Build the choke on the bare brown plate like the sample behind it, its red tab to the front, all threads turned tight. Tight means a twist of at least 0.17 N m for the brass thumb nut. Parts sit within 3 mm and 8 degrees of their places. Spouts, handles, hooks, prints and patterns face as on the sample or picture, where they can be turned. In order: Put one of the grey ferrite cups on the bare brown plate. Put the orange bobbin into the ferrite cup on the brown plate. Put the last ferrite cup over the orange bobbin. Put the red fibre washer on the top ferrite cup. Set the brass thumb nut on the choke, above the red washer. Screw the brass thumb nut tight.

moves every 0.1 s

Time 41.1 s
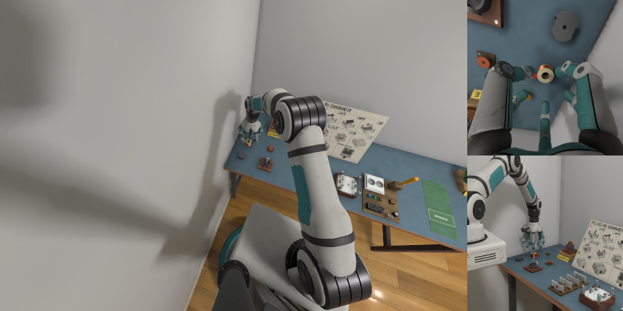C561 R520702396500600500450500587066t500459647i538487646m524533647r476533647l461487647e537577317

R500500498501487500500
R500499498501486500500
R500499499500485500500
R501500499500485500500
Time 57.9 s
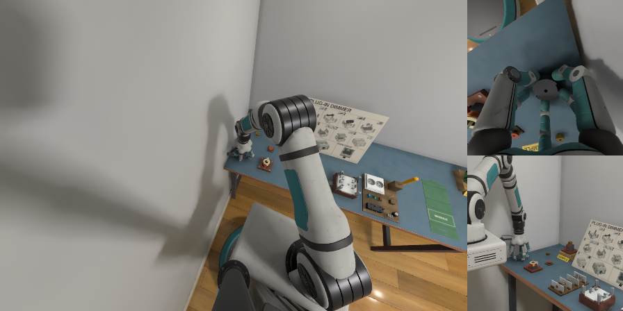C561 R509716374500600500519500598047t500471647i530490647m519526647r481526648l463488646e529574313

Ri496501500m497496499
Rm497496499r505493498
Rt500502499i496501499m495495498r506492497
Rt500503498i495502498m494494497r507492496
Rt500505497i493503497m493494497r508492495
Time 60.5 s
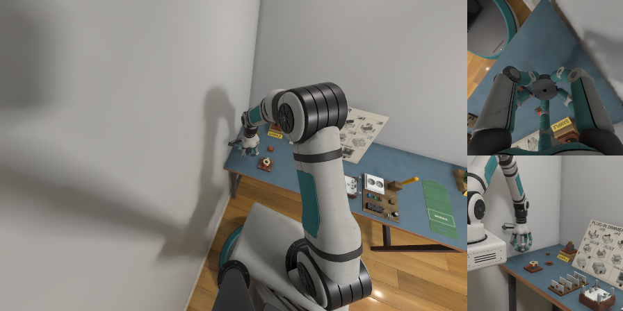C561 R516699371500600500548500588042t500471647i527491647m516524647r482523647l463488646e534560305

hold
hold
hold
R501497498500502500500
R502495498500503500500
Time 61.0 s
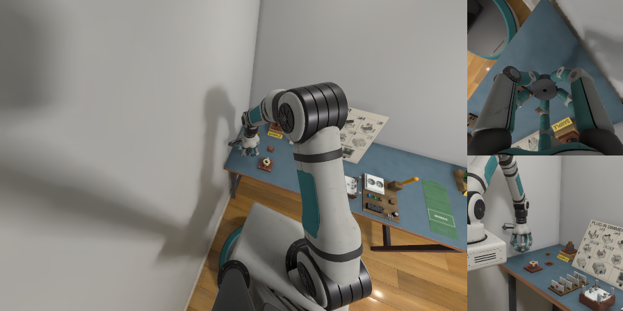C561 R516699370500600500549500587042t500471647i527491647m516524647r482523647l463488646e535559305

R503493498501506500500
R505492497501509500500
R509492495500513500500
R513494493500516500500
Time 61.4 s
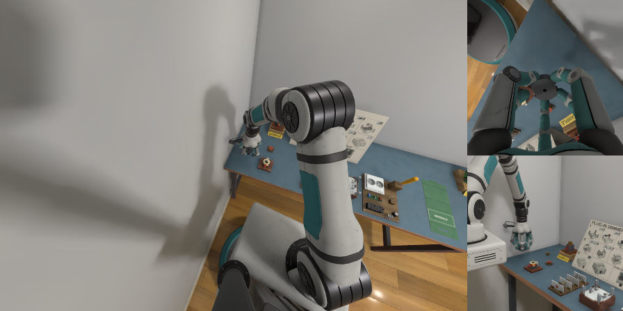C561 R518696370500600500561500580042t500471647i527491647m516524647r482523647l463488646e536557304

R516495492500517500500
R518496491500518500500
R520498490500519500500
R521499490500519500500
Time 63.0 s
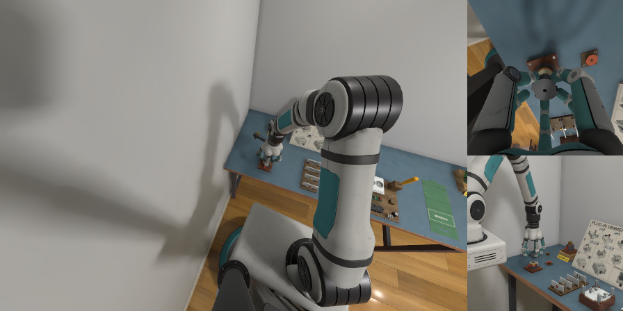C561 R544698359500600500600500499042t500471647i527491647m516524647r482523647l463488646e548552301

hold
hold
R500499499
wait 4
R500502498
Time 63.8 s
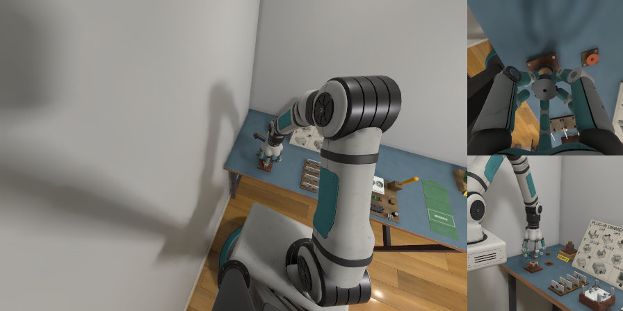C561 R544699359500600499600500497042t500471647i527491647m516524647r482523647l463488646e548552301

R500505498500501500500
R500507499
R501508499
R501508498
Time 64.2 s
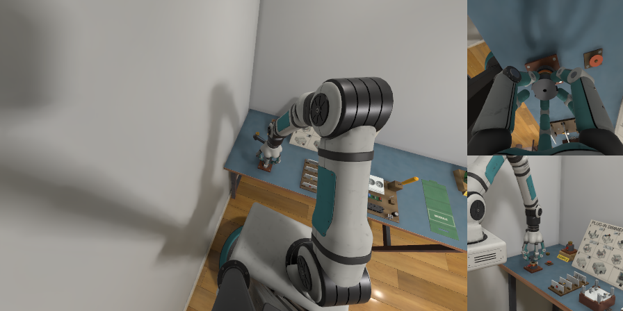C561 R544703359500600499600500496042t500471647i527491647m516524647r482523647l463488646e548554303

R501507499
R500506499
R500505499
hold
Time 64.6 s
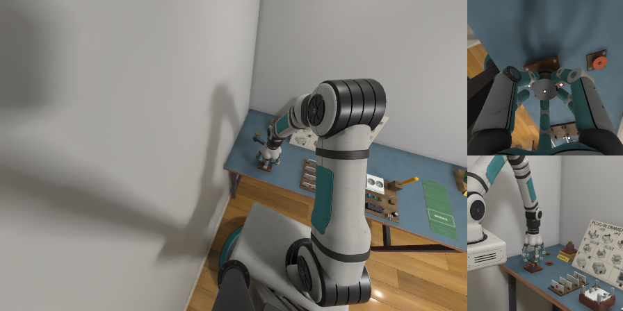C561 R544706359500600499600500496042t500471647i527491647m516524647r482523647l463488646e548557305

hold
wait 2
R500499499
R500500500
R501501500
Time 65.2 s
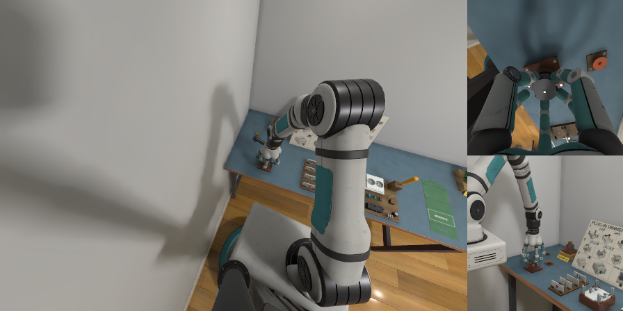C561 R544706359500600499600500496042t500471646i527491647m516524647r482524647l463488646e548557306

R500501499
hold
R500500498
R501500498
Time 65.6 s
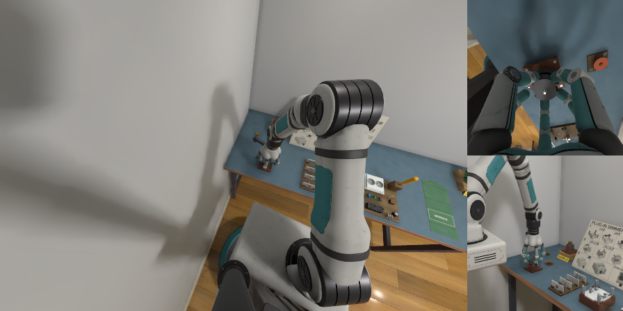C561 R544707359500600499600500496042t500471646i527491647m516524647r482524647l463488646e548557306

R501503498
R501505499
R500504499
R500503499
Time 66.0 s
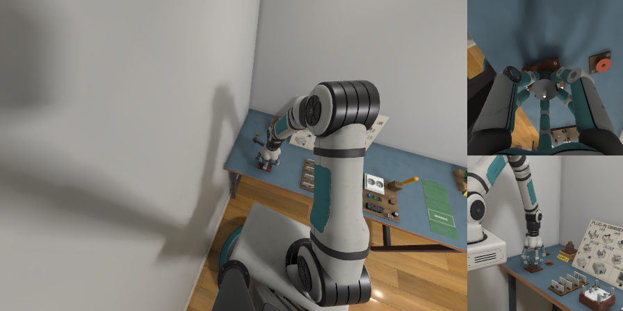C561 R544709359500600499600500496042t500471646i527492647m516524647r482524647l463488646e548559307

hold
R501500498
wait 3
Rt500490499i505498499m503504499r497504499
Rt500493497
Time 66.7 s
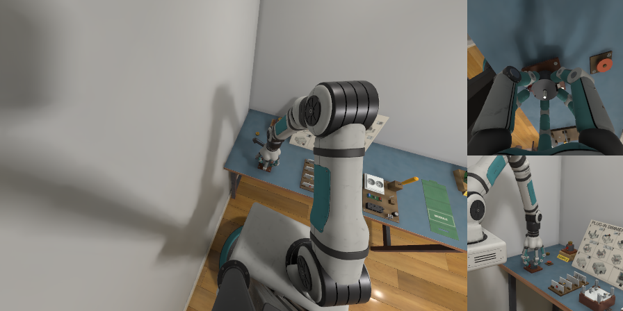C561 R544710359500600499600500496044t500470646i528491646m517524647r482524647l463488646e548559307

R500499499t500493497i505499499m503504499r497504499
Rt500491500i507498500m504506500r496506500
Rt500494502i508497501m505506501r496506500
Rt500497503
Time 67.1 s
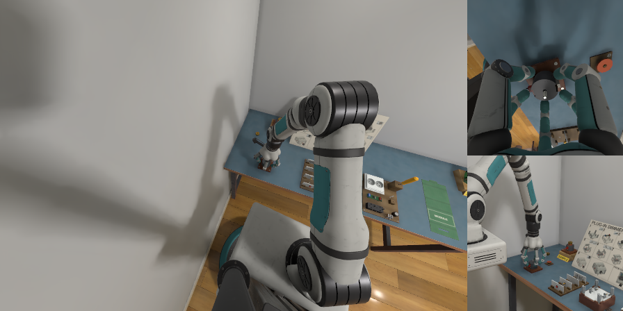C561 R544710359500600499600500496062t500458645i536489646m521531646r477530646l463488646e548559307

hold
Rt500501501i501500500
hold
hold
R501495499t500504500i497501500m498496500r502498500l503501500
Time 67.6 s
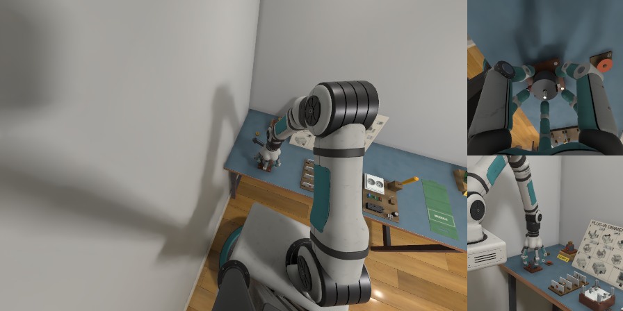C561 R544710359500600499600500496066t500459647i539488646m523533647r476533646l463488646e548559307

R501491499t500507500i494502500m496494500r504495500l506502500
R501487499t500510500i491503500m494491500r506492500l509503500
R500485498501499500500i490503500m497495500r507491500l505501500
R500485499501498500500t500506500i495501500m497495500r503496500l505501500
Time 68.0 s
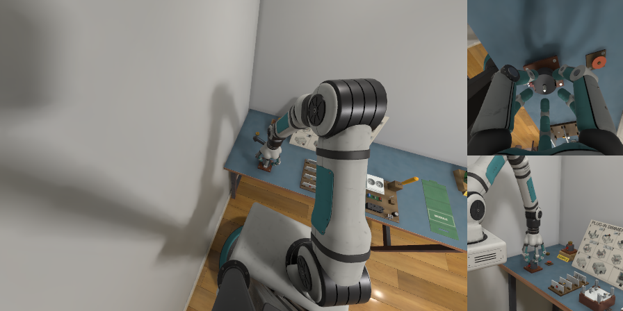C561 R544706359500600500600500496050t500467647i532490647m519526647r480527647l470490647e548556304

R501487500500497500500t500505500i495501500m497496500r503496500l504501500
R503487504500494500500t500504499i496501499m496495498r503496499l505502499
R504486508500490500500t500510495i486505494m491488493r509488494l514505494
R507486515500487500500t500501500i500501500m499499500r501500500l501500500
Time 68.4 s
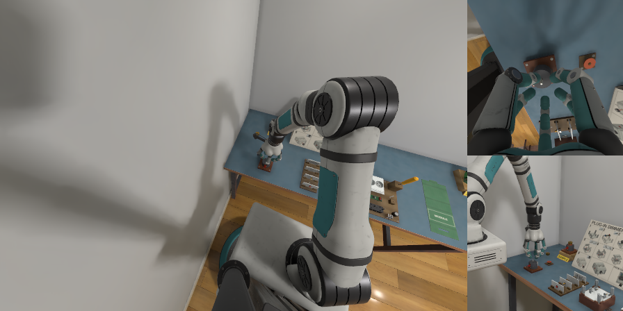C561 R545699361500600500600500506032t500476645i523492645m514519645r486519645l478493645e549553302

R510488524500485500500t500498502i502499502m502503502l497499502
R512493531500484500500t500495502r496505503l494498503
R513498534500483500500i502499501
R513502531500483500500t500499500
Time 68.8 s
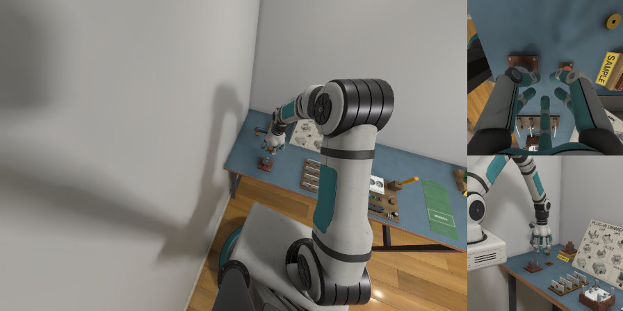C561 R549696374500600500595500531037t500473646i525492647m515521646r485521646l475492647e551557306

R511505526501485500500
R509507520501487500500
R506509514501489500500
R504511508500491500500
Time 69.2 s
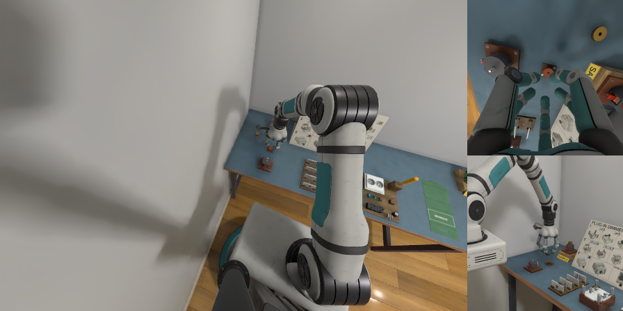C561 R553699383500600500588500548037t500473647i525492646m516521646r484521647l475492647e553565312

R502510503500493500500
R501507501501496500500
R501504500501498500500
hold
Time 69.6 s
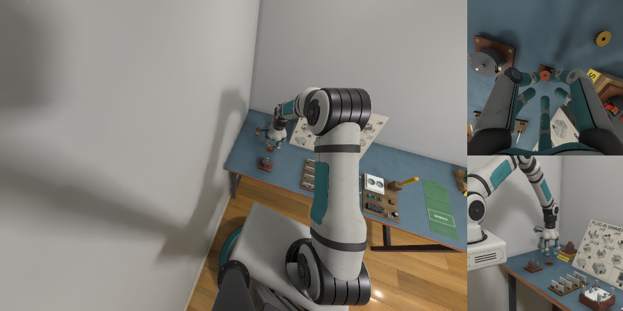C561 R554704385500600500583500556038t500473647i525492646m516521646r484521647l475492647e553568314

hold
R500499499
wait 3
R500502498
R500507498
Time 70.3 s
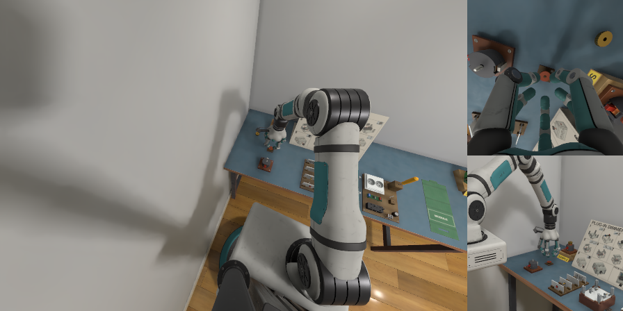C561 R554704385500600500583500556038t500473647i525492646m516521646r484521647l475492647e553568314

R500515498
R500520499
R500520499500499500500
R501517499
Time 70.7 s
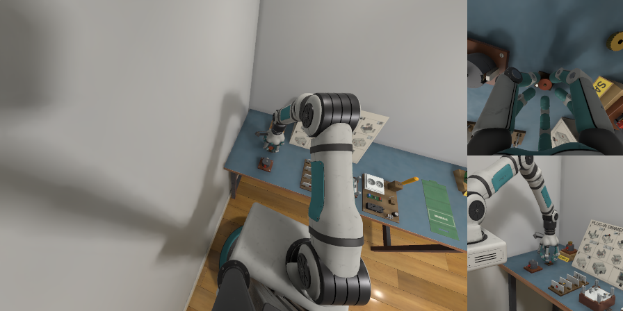C561 R554713385500600500582500557038t500473647i525492646m516521646r484521647l475492647e553574317

R501511498
R501506498
R500502499
hold
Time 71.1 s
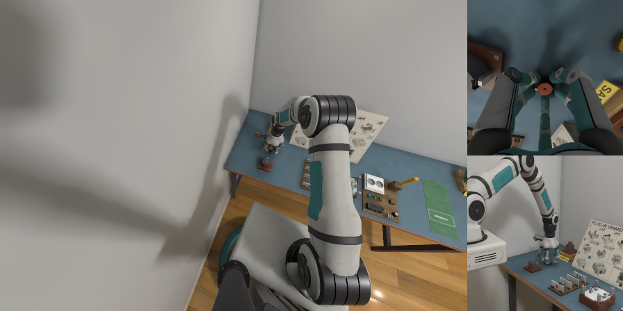C561 R554716385500600500582500557038t500473647i525492646m516521646r484521647l475492647e553576318

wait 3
Rt500503500i497501500m498497500r502497500l503501500
Rt500505500i496502500m497496500r503496500l505502500
Rt500505500i496502500m497496500r503496500
Rt500505500i495502500m497496500r503496500l505502500
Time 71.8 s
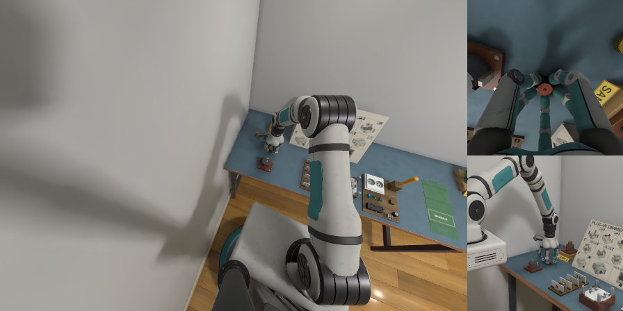C561 R554716385500600500582500557031t500477647i523493647m514519647r486519647l477493647e553576318

Rt500505500i495501500m497496500r503496500l500500499
Rt500505500i495501500m497496500r503496500l500500499
Rt500501500i495502500m499499500r503495500
Ri495502500r501500500
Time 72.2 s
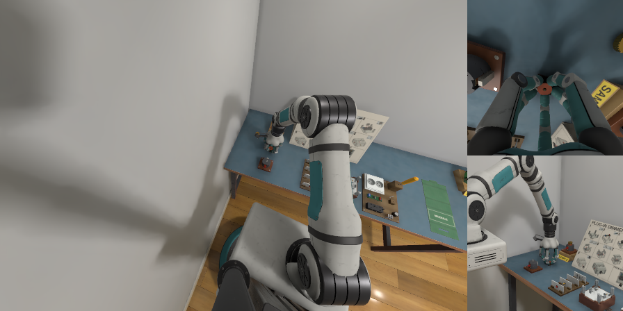C561 R554716386500600500582500557023t500480647i518494647m511516647r488515648l477492647e553576318

Rt500505498i496501498m497495497r504496497l505502498
Rt500509496i492502495m494491495r507492494l509503496
Rt500511495i488503492m492488493r509488492l512504494
Rt500509495i490503494m493491494r508490493l508503496
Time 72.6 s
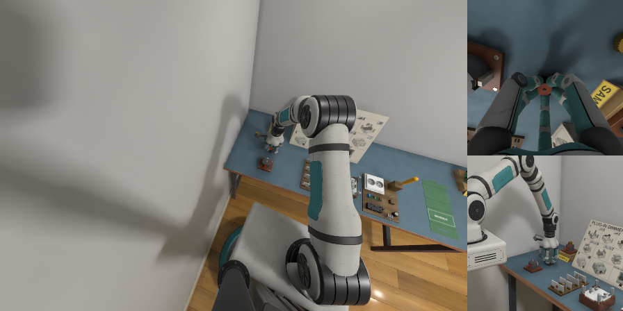C561 R554716385500600500582500557021t500482647i516495646m511514646r489515647l481493645e553576318

Rm493492495
Rt500508496
hold
hold
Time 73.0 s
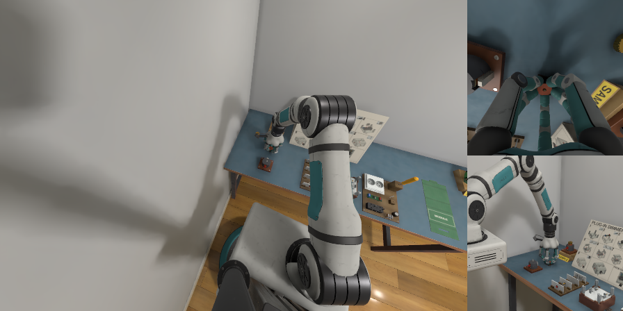C561 R554716385500600500582500557020t500482647i516495646m511514647r489515647l481493645e553576318

R501494498t500509495i490502494m492491494r509490493l508504496
R501490498i489502494
R500487499r509489493
R500486499t500509496
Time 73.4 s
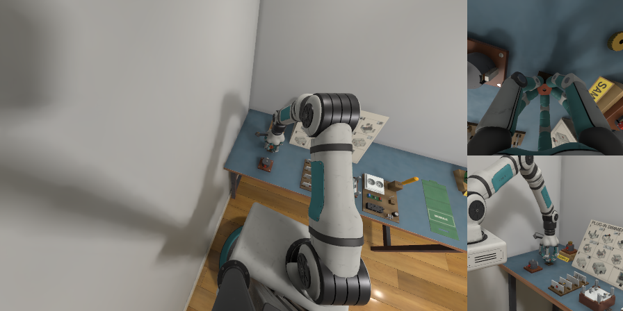C561 R554712385500600500582500557020t500482646i516495646m511514647r489515647l481494645e553574317

R500487499500498500500
R500486498500494500500
R499484496500491500500
R499482493500489500500
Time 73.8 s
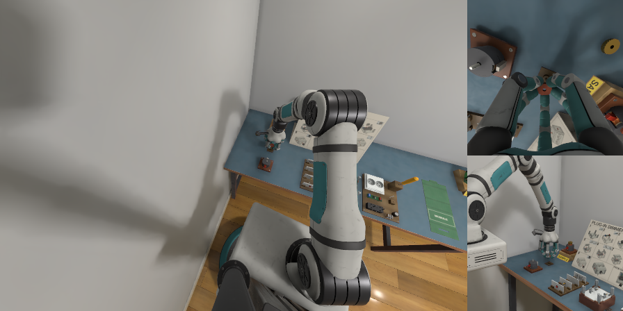C561 R553707385500600500578500563020t500482647i516495646m511514647r489515647l481493645e553570315

R498484490500488500500
R496489488500488500500
R496493489500490500500
R497496490500492500500
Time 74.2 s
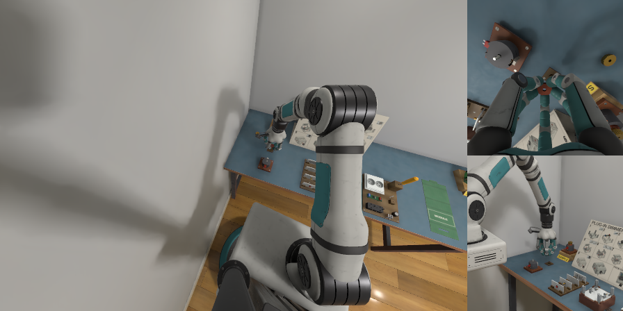C561 R552702380500600500564500577020t500482647i516495646m511514647r489515647l481493645e552564311

R498498491500495500500
R499498494500497500500
hold
hold
hold
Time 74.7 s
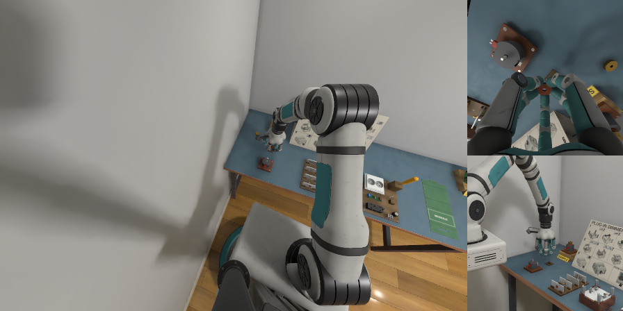C561 R551702378500600500561500579020t500482647i516495646m511514647r489515647l481493645e552563310

R500496498500499500500
R499493496500498500500
R497491489500496500500i489501494m491491493l508505496
R494491482500494500500
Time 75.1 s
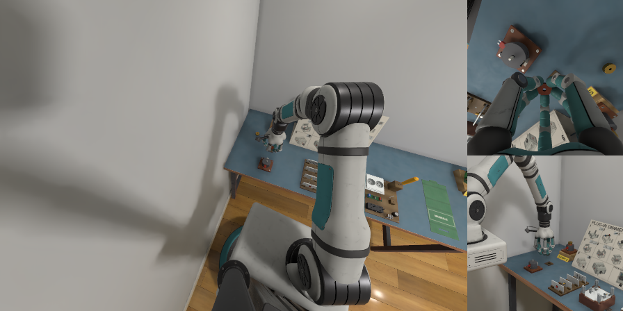C561 R550699375500600500557500582020t500482647i516495646m510514646r489515647l481494645e552560308

R491493475500493500500
R489496471500492499500
R490499471500492499500t500510495i490502495m491492495r510489493
R491502474500493500500
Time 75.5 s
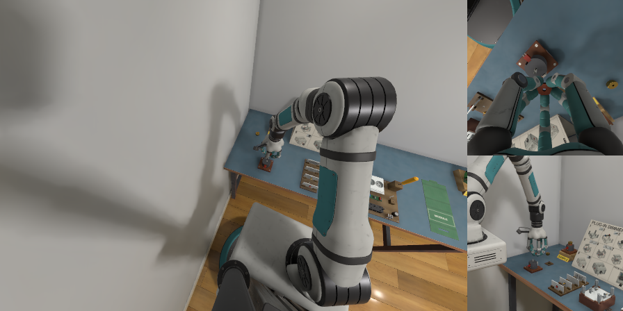C561 R546698364501600501547499588020t500482647i516495646m510514647r489515647l481494646e549554303

R493504481500495500500
R496506487500496500500
R498506492500497500500
R499504495500498500500m491491493r510489492
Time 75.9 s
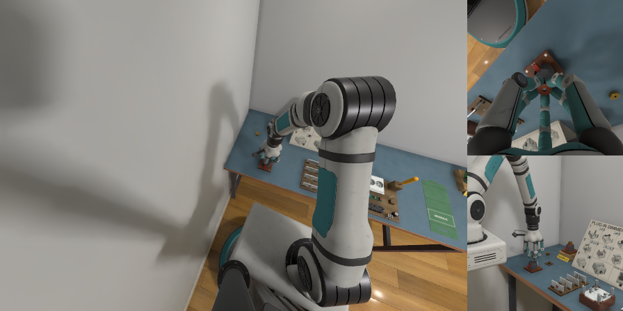C561 R544701359502600501542499591021t500482647i516495646m510515647r489515647l481494646e548553302

R500502498
R500501498500499500500
hold
hold
R501499499
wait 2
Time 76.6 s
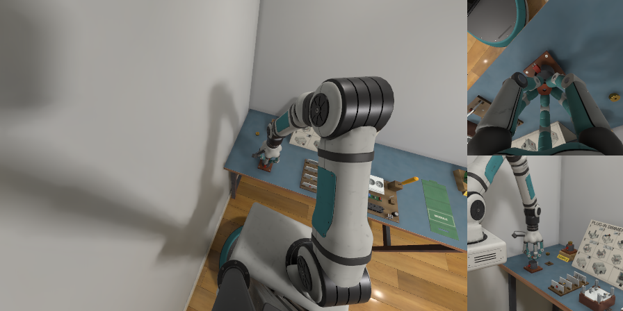C561 R544702359502600501541499591020t500482647i516495646m510514647r489515647l481494646e547554303

hold
R500502499
R500505499500500499500
R500507498
R500507498
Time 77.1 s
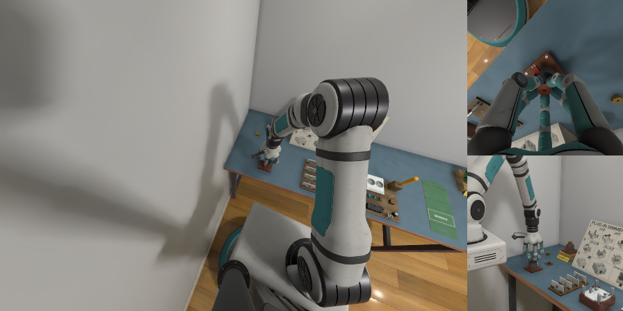C561 R543704359503600500541499591020t500482647i516495646m510514647r489515647l481494646e547555304

R501506499
R501504499
hold
hold
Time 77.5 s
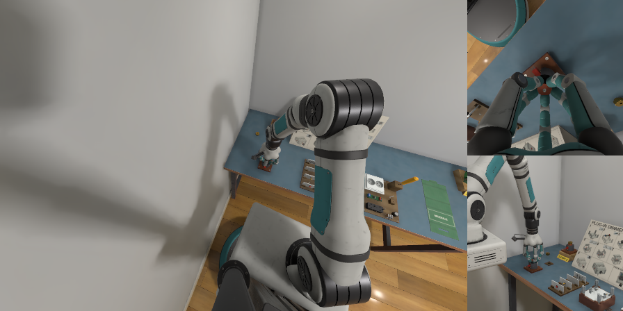C561 R544706359502600500541499591020t500482647i516495646m510514647r489515647l481494646e547557305

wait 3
Rt500505498i495501498m495496497r505494496l504502498
Rt500501500i499500500m500499500r500499500l501500500
Rt500499500i501500500m500501500r500501500l499500500
R500501499m500501500r500501500
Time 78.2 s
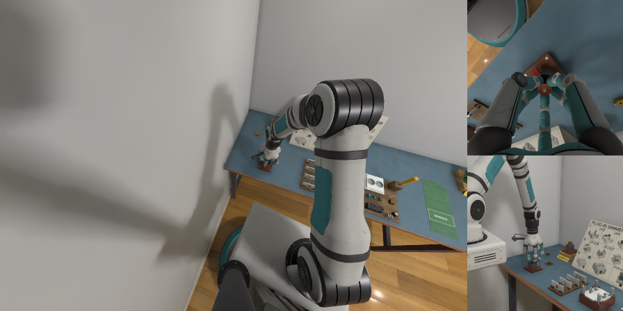C561 R544706359502600500541499591023t500481647i517495647m511515647r488516648l480494646e547557305

Rt500499499i501499499m500501499l499500499
Rt500498500m501501500r500501500l499500500
Rt500495500i504498500m503504500r497504500l495499500
Rt500495500i505498500r497505500l496499500
